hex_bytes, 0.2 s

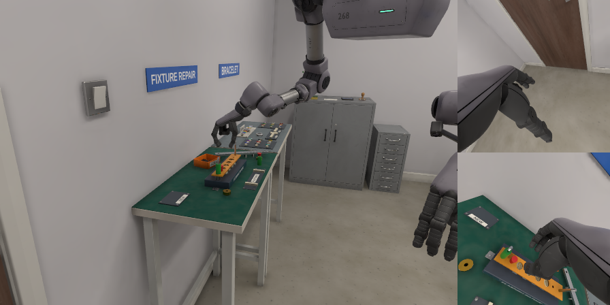R -13 315 1101, -3 100 2, -96 -4 28, 32, tips 15 23 124, 23 70 125, 5 70 125, -11 40 66, -27 38 59. L 351 270 431, 0 100 0, 79 0 62, 96, tips 15 12 123, 26 -105 124, 5 -106 125, -16 -106 122, -40 -102 103. Base. Camera 476, 0 30 95, 100 -1 0

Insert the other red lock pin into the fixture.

6477897BD8528097FEA8B800800800800800800800800800800800800800800800800800800800800800000800800800800800800800800800800800800800800800800800800
